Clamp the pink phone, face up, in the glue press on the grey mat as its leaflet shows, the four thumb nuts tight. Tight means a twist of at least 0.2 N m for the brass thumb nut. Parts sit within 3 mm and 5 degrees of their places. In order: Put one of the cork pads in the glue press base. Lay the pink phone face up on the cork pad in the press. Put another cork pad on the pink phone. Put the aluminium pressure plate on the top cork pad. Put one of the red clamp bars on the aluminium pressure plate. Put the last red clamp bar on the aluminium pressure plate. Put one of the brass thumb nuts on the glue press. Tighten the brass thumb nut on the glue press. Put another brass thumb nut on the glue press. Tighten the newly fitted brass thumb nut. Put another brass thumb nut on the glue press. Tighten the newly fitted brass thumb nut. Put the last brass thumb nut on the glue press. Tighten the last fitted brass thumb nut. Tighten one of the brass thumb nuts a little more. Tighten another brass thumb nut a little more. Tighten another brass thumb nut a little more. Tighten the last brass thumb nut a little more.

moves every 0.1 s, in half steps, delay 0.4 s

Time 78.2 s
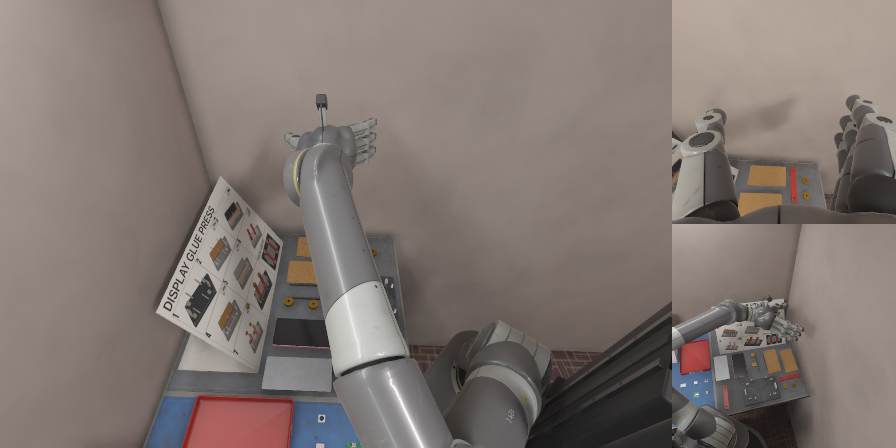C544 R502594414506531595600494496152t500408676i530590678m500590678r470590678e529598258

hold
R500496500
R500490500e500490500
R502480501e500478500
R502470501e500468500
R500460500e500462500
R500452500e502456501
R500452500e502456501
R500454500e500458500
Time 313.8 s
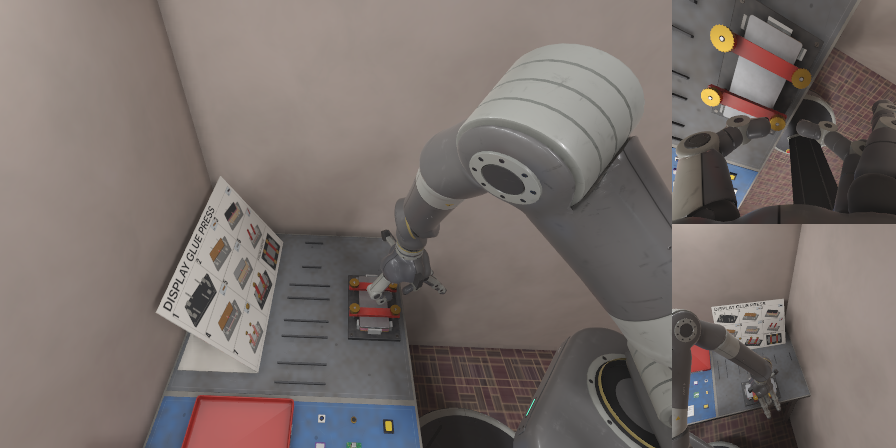C544 R547681370501600501590499543031t500471658i530618662m500526660r470618663e545532311

R500514500
R500510500t500504500m500496500
Rt500505500m500495500
hold
Rt500504500m500495500
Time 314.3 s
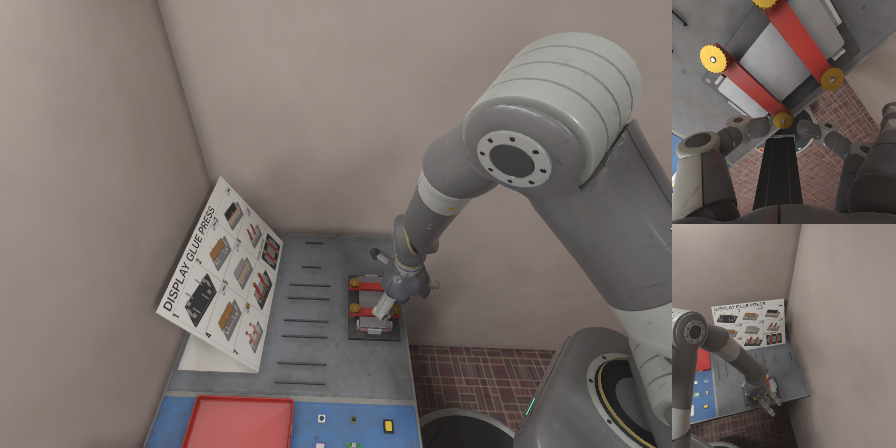C544 R547687366501600501575499566032t500471658i530624657m500526660r470625657e546532316

R500500500m500495500
Rt500503500m500495500
Rt500498500m500495500
Rt500501498i500499501m500496498
Rt500507496i500495504m500489494r500498502
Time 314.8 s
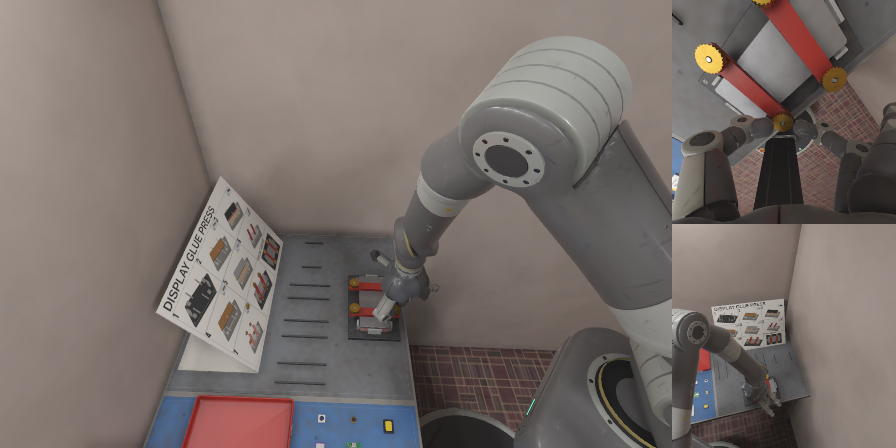C544 R547688365501600501575499566022t500476658i530625657m500521660r470623659e546533317

Rt500512494i500493506m500482489r500494505
Rt500513493i500492506m500480488r500491507
Rt500514493i500492506m500479488r500491507
Ri500492506r500494505
Ri500492505r500497502
Ri500492505
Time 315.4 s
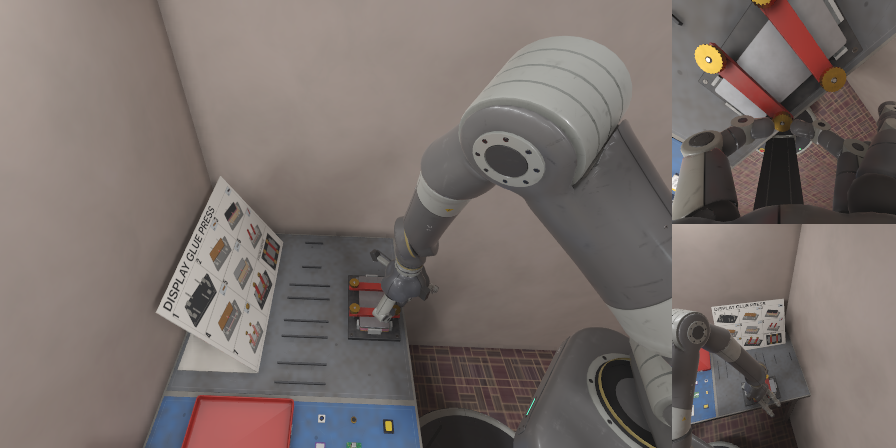C544 R547688366501600501575499566019t500476658i530620661m500518660r470619662e546533317

R500502500500506500500i500492505m500478487r500498501
R500504500500538500500i500492505r500497502
R500506500500572500500i500492504r500496502e466524472
R500508500500588500500i500491504
R500510500500592500500
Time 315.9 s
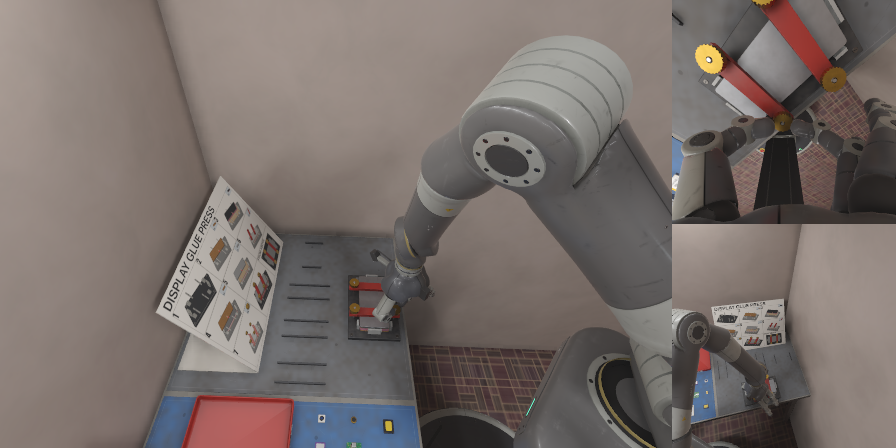C544 R547688366501600501575499566019t500476658i530608669m500518660r470609670e546533317

R498512499500592500500i500496503m500478488r500496502
R498514499500592500500
R498516499498592499500r500495502
R498518499498590499500
R498518499500590500500i500499500r500496502
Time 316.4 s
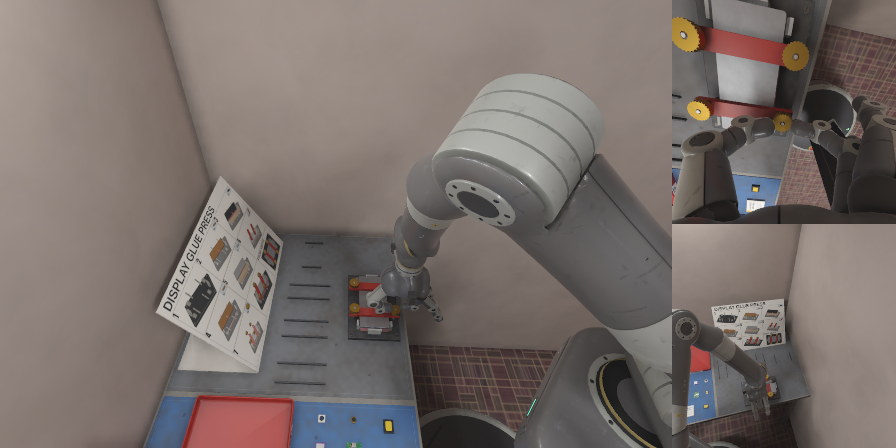C544 R547689365500600500600500500019t500476658i530596675m500519660r470604672e539538310

R498514499500592500500r500496502
R497514498498592499500
R497514500498590499500
R497514500500582500500
R497514500501570498500
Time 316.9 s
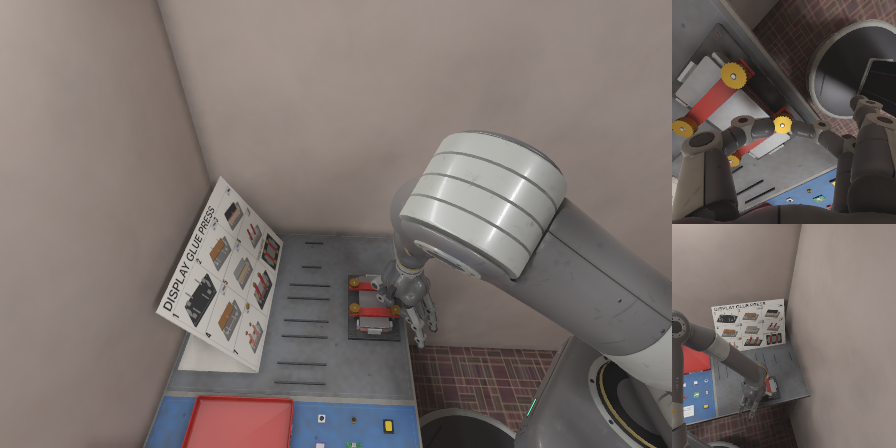C544 R547689365500600500565500424019t500476657i530594677m500518659r470598675e532545303

R497514500498554499500e482534481
R497514500498538499500e486528489
R494514501500522500500e491518495
R494512501
hold
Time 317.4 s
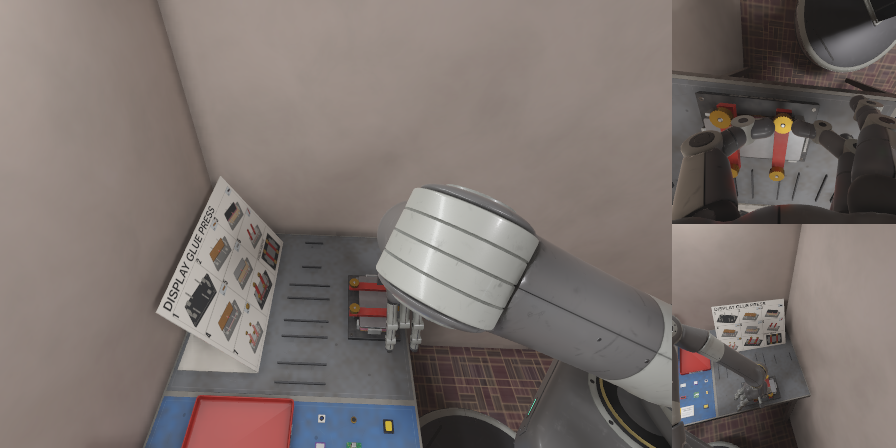C544 R547689365500600500498500400019t500476657i530594676m500519659r470595676e527553296

hold
R497508500t500507497m500488495
R499502502t500499500m500499500
R497498500t500498500m500501500
R496496502500494500500t500497500m500503500
R496496502500460500500t500496500m500504500
R500498500500422500500t500496500i500514493m500506500r500513493
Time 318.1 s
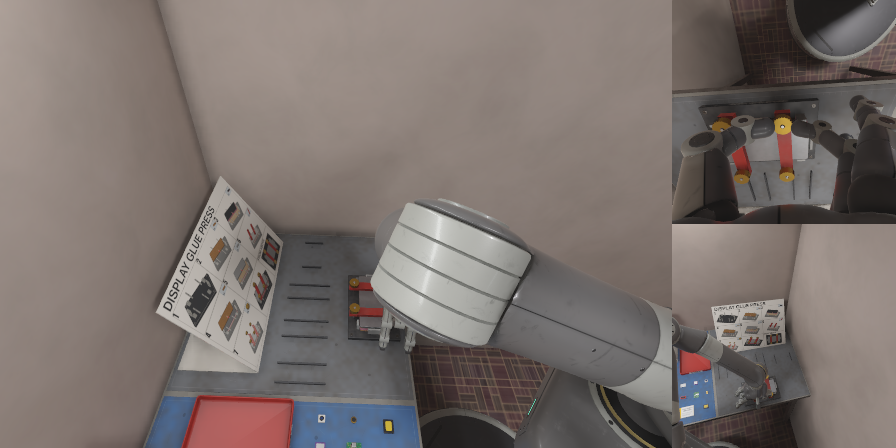C544 R547689365500600500485500401019t500476658i530594676m500519659r470595676e526555294

R502500501500406500500i500517491m500505501r500519489
R502500501500404500500i500517490r500523485
R500500500501404498500i500515489r500516489
R500500500500404500500i500514489m500501500r500511491
R502500501500404500500r500506495
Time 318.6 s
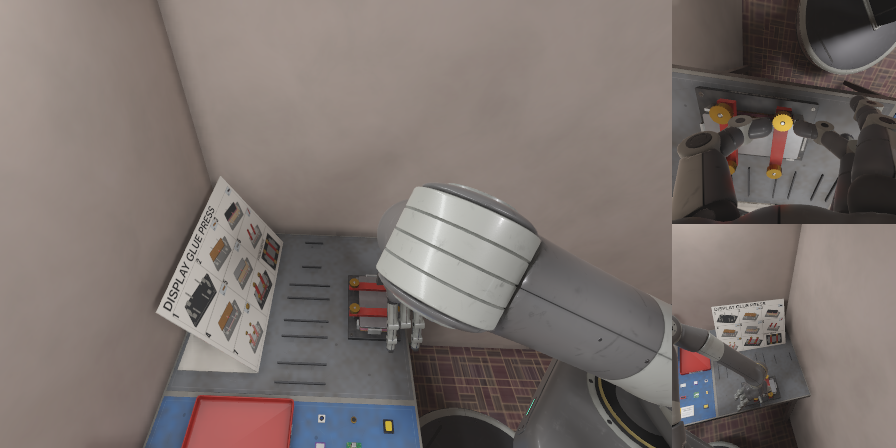C544 R546688365500600500516500401026t500473658i530597675m500522659r470597675e528551296

R500500503500410500500t500505501i500507495m500496500r500504496
R500500500500446500500m500495500
R500500500500482500500t500505500m500495500
Rt500504500m500495500
Rm500495500
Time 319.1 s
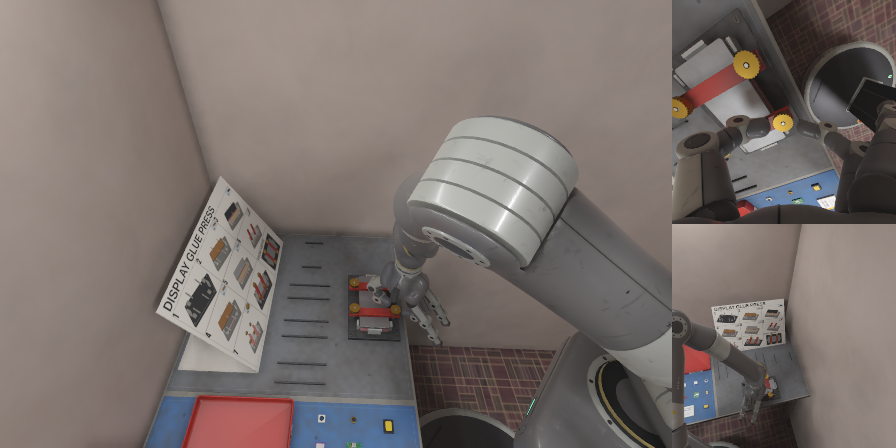C544 R547689365501600500589500454032t500471657i530622659m500526660r470622659e535542305

Rt500503500m500495500
Rt500498499m500495500
Rt500503497i500497502m500493496r500498502
Rt500508495i500493506m500486492r500496504
Rt500513493i500493506m500481488r500493506
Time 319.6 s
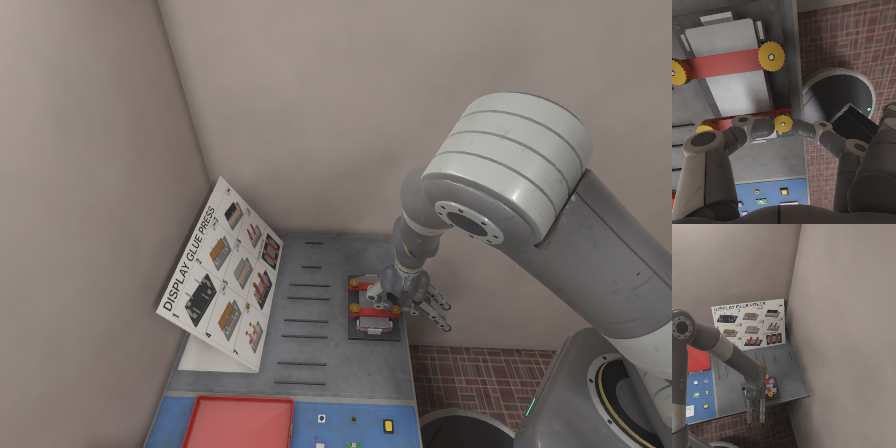C544 R547689365501600500598499478019t500477658i530625657m500519660r470624657e537540307

Ri500492506r500492506
Rt500514493i500492506m500479488r500492506
Ri500492506r500492506
Ri500492505r500492505
Ri500492505m500478487r500492505
R500500500500506500500i500492505r500492505
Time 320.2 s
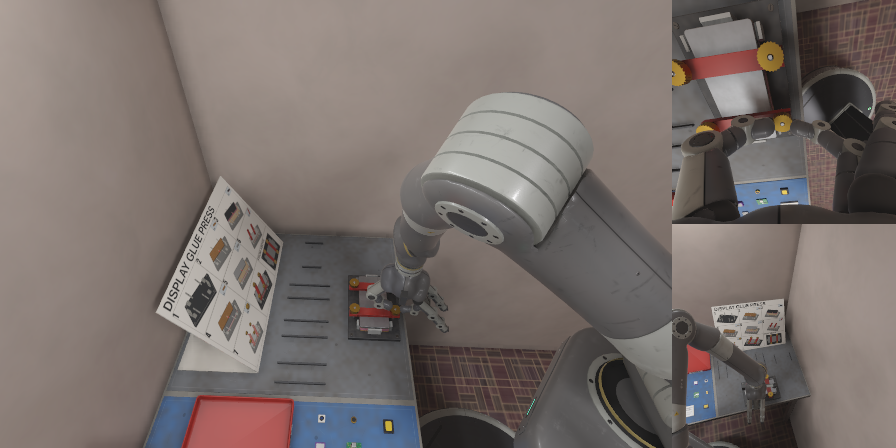C544 R547689365501600500597499478018t500476658i530617663m500518660r470618662e537540307

R498502499500542500500i500492505r500492505
R498506499500578500500i500492504r500492505
R498508499500594500500i500495502r500491504
R498508499500598500500
R498510499500598500500i500496501r500495502
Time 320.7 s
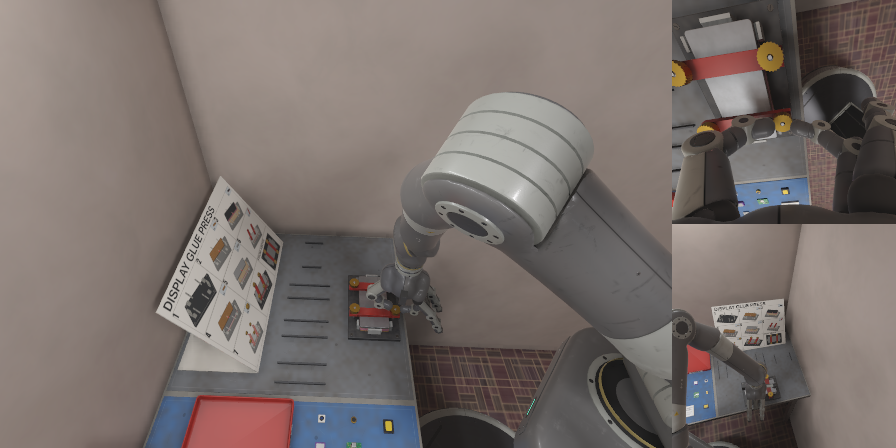C544 R547688365501600500597500476018t500477658i530605671m500518661r470606670e537540307

R496512499500596500500
R496514499500588500500
R496516499500574500500
R499516502498556499500
R500514500498540499500
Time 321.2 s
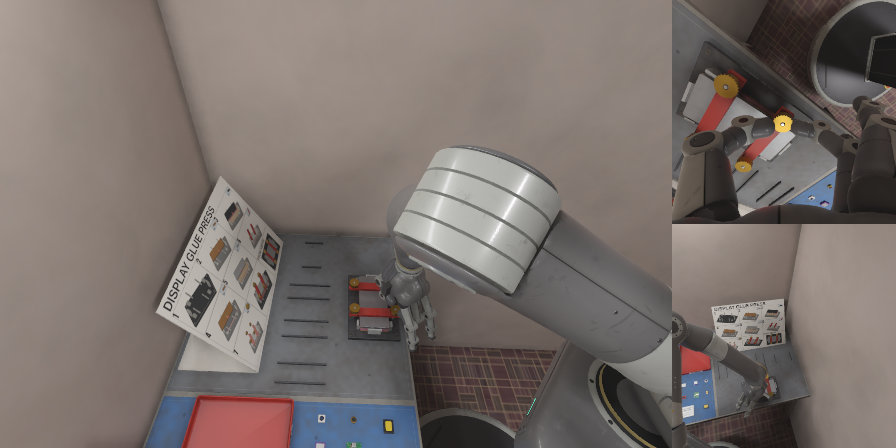C544 R547689365500600500547500412019t500477658i530597675m500519660r470595676e530548299

R502514501500524500500
hold
hold
R500508500498502499500t500511495m500483492
R498498499498500499500t500504499m500493498
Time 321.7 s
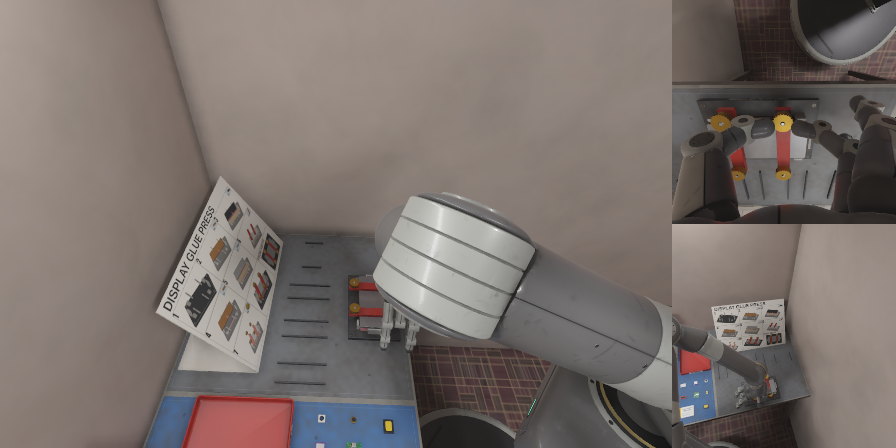C544 R546689365500600500489500401019t500476658i530594676m500519659r470594676e526554294

R496480502500492500500t500499500m500501500
R494464505500478500500t500498500m500502500
R490466510500448500500t500496499i500502499m500505499r500502499
R483482515500422500500t500495500i500516492m500507500r500515492
R481494518500408500500i500520489m500506500r500520489
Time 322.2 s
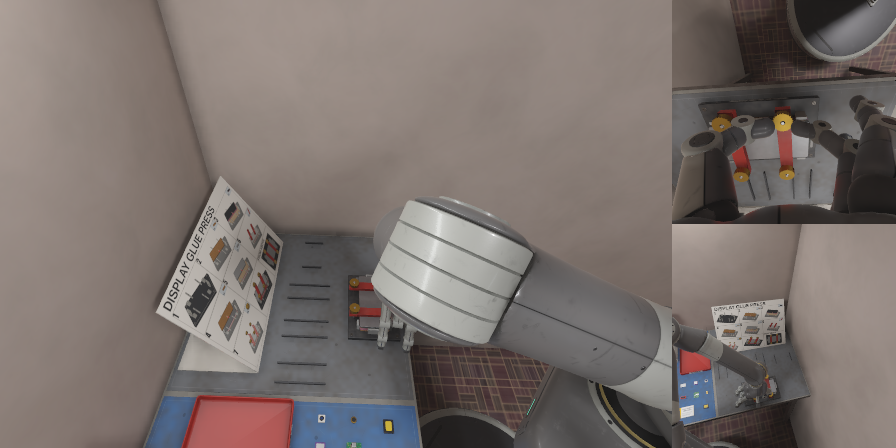C544 R546689365500600499486500401019t500476658i530594676m500519660r470594676e527554294

R479496517500404500500i500517490r500517490
R479496517500402500500i500516489r500514490
R479498517500402500500r500512491
R479498517500404500500i500509493
R479496517500404500500r500506495
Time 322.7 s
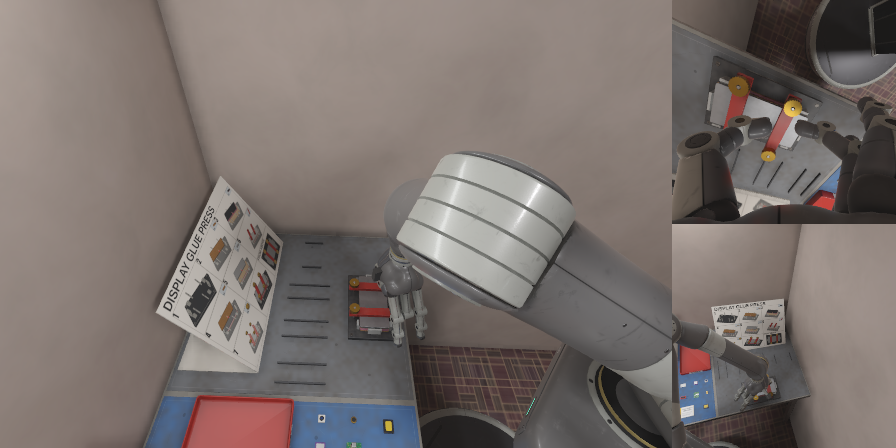C544 R542683368500600500541500409029t500472657i530606670m500525660r470606670e532545297

R479496517500404500500r500502498
R481498518500404500500
R481498518500404500500
R479498517499404502500
R479496517499404502500
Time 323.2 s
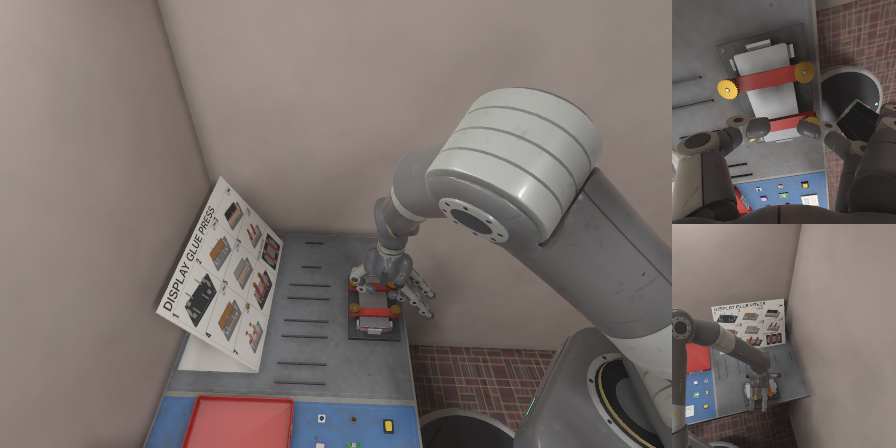C544 R536682373501600500598499480032t500471658i530623658m500526660r470623658e538538308

R481498518500404500500
R479496517502404501500
R479496517499404502500
R479498517499402502500
R481498518500404500500
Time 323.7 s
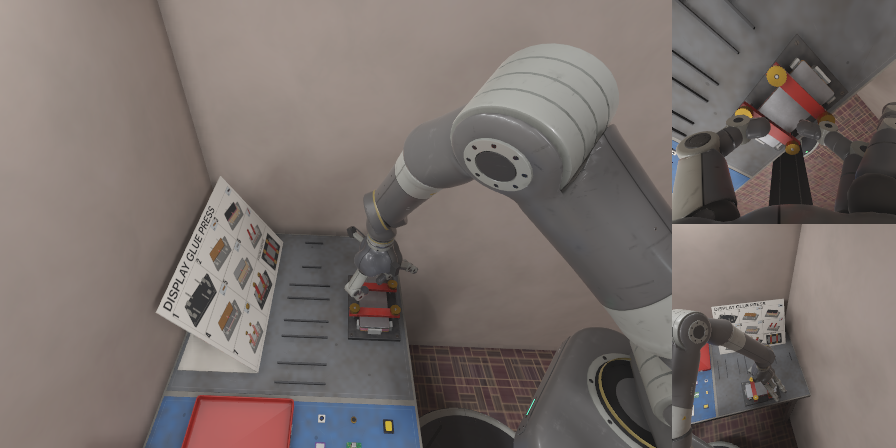C544 R531681377501600500573499568032t500471658i530624657m500526660r470624657e545534318

R479496517500404500500
R479498517500406500500e517504531
R483502515500418500500e514508528
R486508512499430502500e514510528
R491520508499452502500e505516526
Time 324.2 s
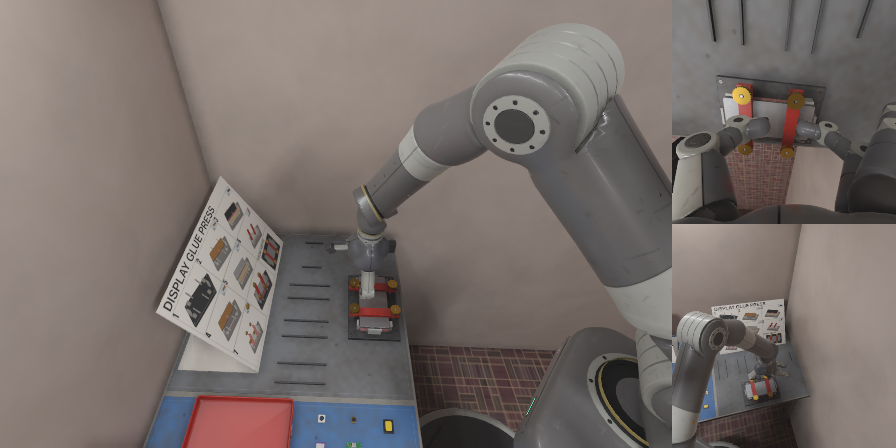C544 R525681382500600500488500599032t500471658i530624657m500526660r470624657e552533329

R495532504500476500500e494522524
R496530502500490500500e492518517
R499522502
R500514500
R501510498t500504500m500496500
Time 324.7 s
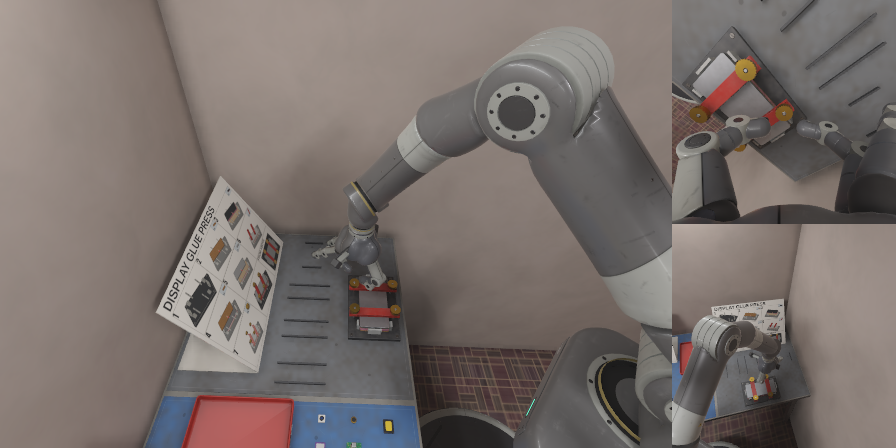C544 R521682386499600500425500566032t500471658i530624657m500526660r470624657e556535337

Rt500505500m500495500
hold
Rt500504500m500495500
Rm500495500
Rt500503500
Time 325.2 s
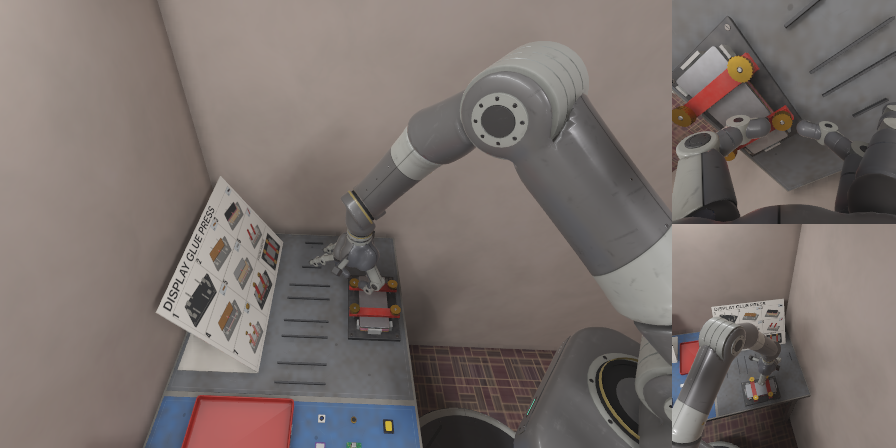C544 R520688386499600499422500563031t500472658i530624657m500526660r470624657e554539340

Rt500498500m500495500
Rt500501498m500496498r500499501
Rt500506496i500496504m500489494r500495505
Rt500512494i500493506m500483490r500493506
Rt500513494i500493506m500481489r500493506
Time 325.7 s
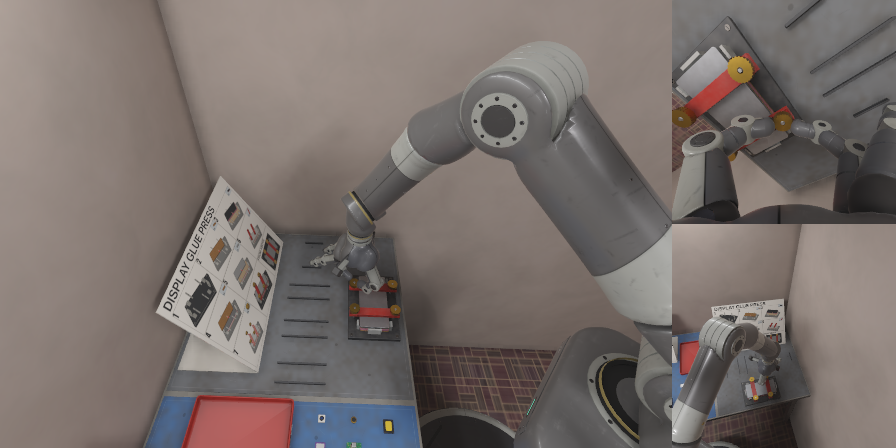C544 R520688386499600500422500563019t500476658i530624657m500519660r470624657e554539340

Rt500514493i500492506m500479488r500492506
Rt500514493i500492506r500492506
Ri500492506r500492506
Ri500492505r500492505
R500502500500508500500i500492505r500492505
R502504501500544500500
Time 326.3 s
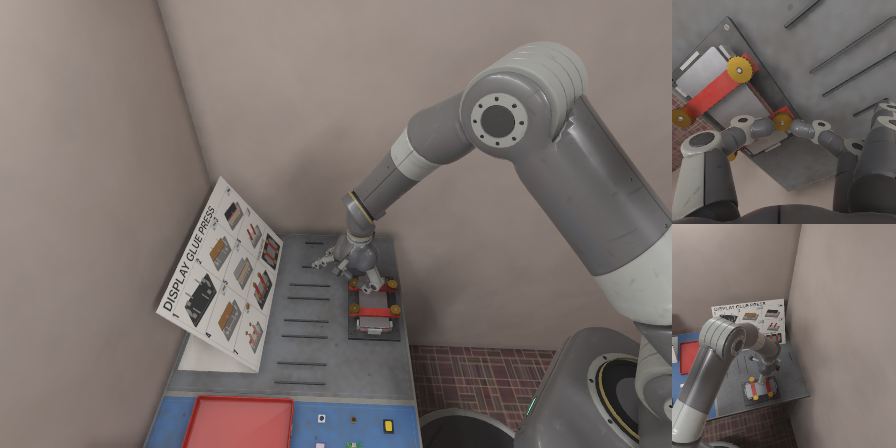C544 R520688386499600500422500563019t500476658i530617664m500518660r470617664e554539340

R502506501500582500500i500494503r500493504
R503508500500600500500
R501508498500606500500i500495502
R503510500500606500500i500495502r500497501
R503512500501602498500i500495502
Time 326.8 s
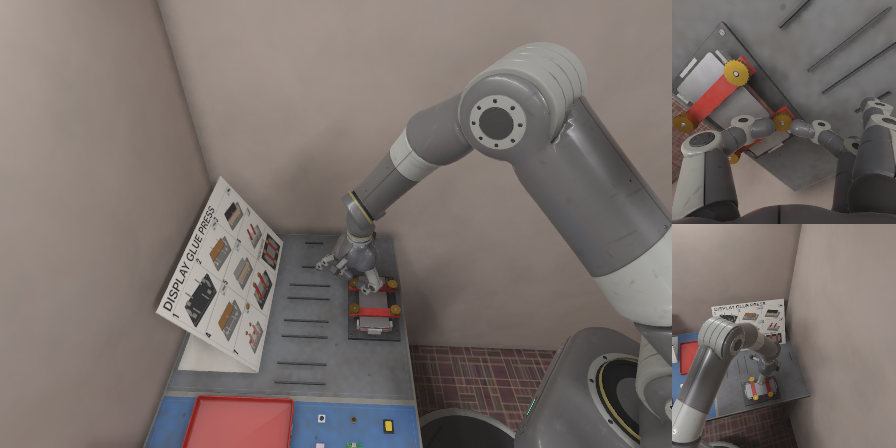C544 R520688386499600500432500573018t500477658i530605672m500518660r470605672e553539338

R501514498501592498500
R498516499500576500500i500497501r500497501
R501514498500550500500
R501514498500526500500
R500514500500516500500
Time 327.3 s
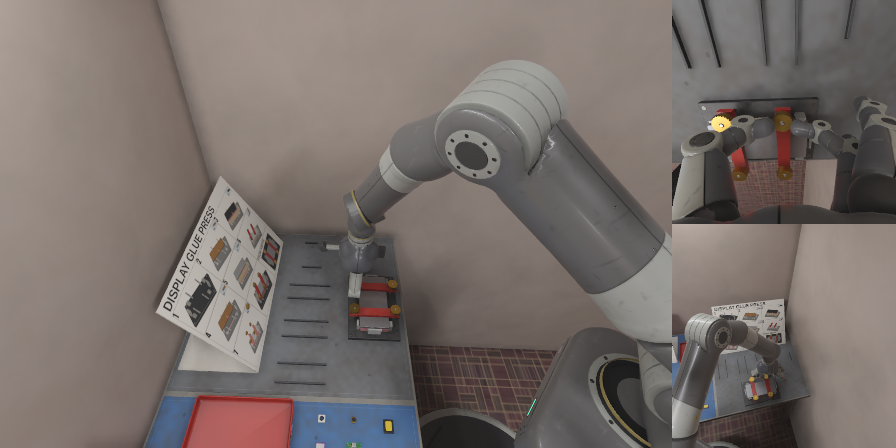C544 R521689386500600500521500598019t500476658i530597675m500518660r470598675e544542330

R500514500500516500500
R499502502500496500500
hold
hold
hold
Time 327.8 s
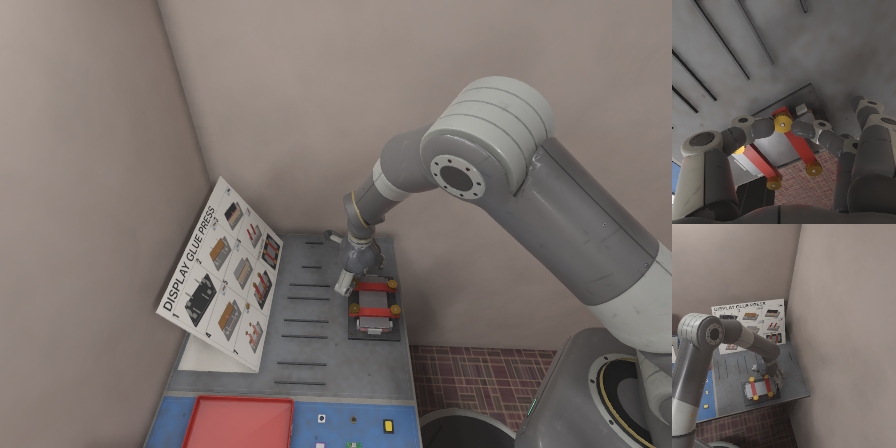C544 R521689386499600501558500582019t500476658i530594676m500519659r470596676e541544326

hold
R500500500
hold
hold
hold
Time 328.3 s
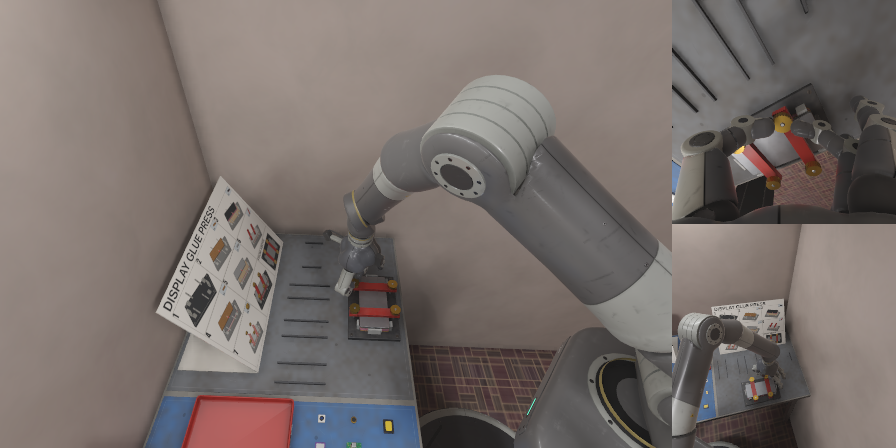C544 R521689386499600501556500583019t500476658i530594676m500518660r470596676e541544326

Rt500509496m500485493
Rt500502499m500496499
Rt500499500m500501500
Rt500497500m500503500
Rt500496500m500504500
Rt500494500i500504498m500507500r500504498
Ri500517491m500507500r500515492
Ri500520489r500517491
Rt500499500i500517490r500516490
Ri500513491r500515489
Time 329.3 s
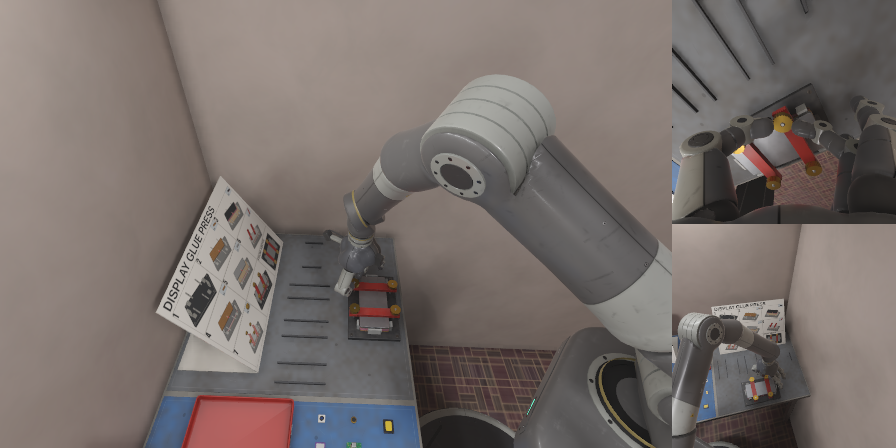C544 R521689386499600501556500583023t500474658i530594676m500520660r470596676e541544326

R500492500i500511492r500512491
R500470500i500508493
R499444502503500502500i500505496r500504497
R495420506513500513500
R491416508521500521500t500494500m500506500
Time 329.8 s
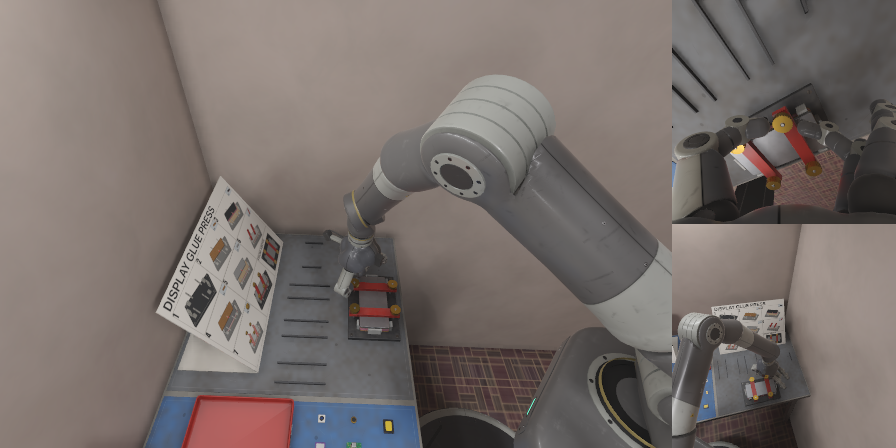C544 R521689386499600501556500583034t500470658i530616664m500527660r470616664e541544326

R490438510523500526500t500490506m500513509
R489466511525500527500t500489508
R490478513524500524500
R494484508518500516500
R498488503510502510500t500497502
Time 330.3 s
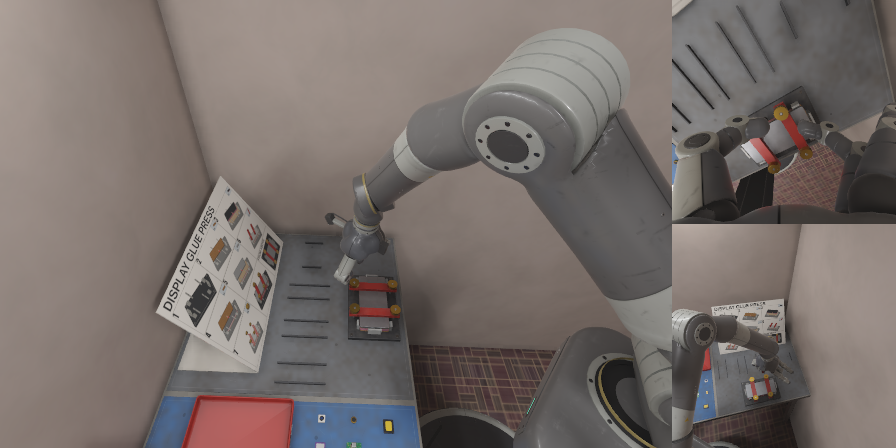C544 R519673388490599510556497583035t500469658i530625657m500528660r470624658e550530320

R498496503507502508500
R498496503507500508500t500500499
R499492504508500509500t500501499
R498492503508500509500t500501500
R496490505507500508500
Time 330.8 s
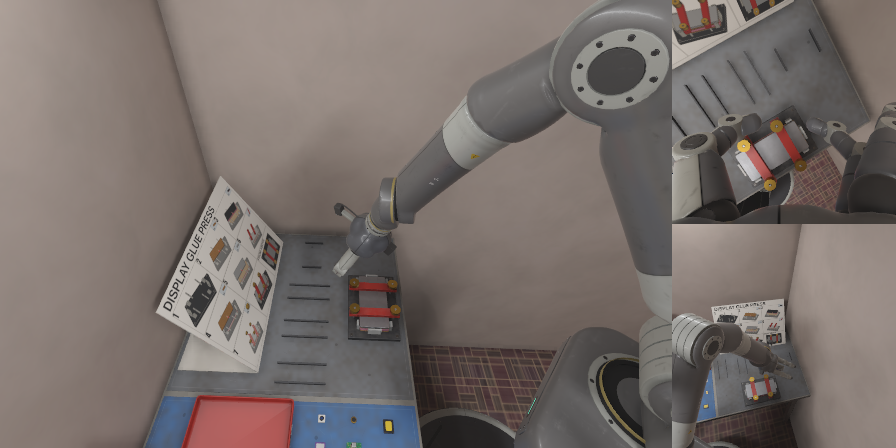C544 R517666391473592528558493581059t500458667i530625657m500540669r470624657e566520325

R495490504507500508500
R495492504508498509500
R496490505511500511500
R493482509518500519500
R489478511524500524500e556524551
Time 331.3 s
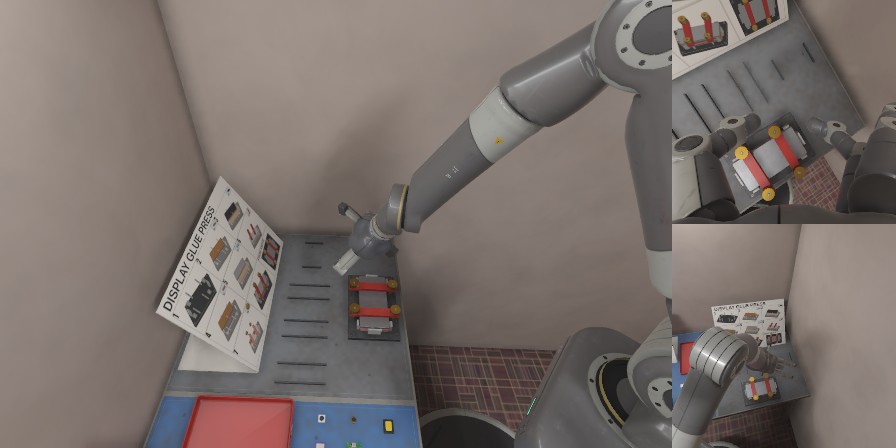C544 R516664392467588535558490581059t500458667i530625657m500540669r470624657e581519337

R486476515528500526500e538526542
R484478511528500526500
R488482509523500523500
R494488505515500517500
R496494505510500510500
